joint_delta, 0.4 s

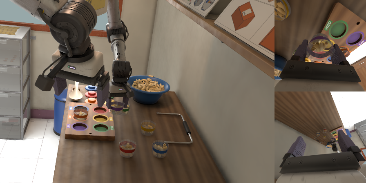R joints 46 113 -70 123 113 -60 -84, 255 -506 472, 2 31 -95, -100 7 0, 94. L joints -1 41 -66 119 15 -80 15, 167 167 129, 0 0 -100, -81 -59 0, 67. Torso joints 630. Base. Camera 503 -1142 775, -17 91 -39, 96 24 13

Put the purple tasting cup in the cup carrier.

R500500499500500501500500 L438433432507379457566498 B500500500
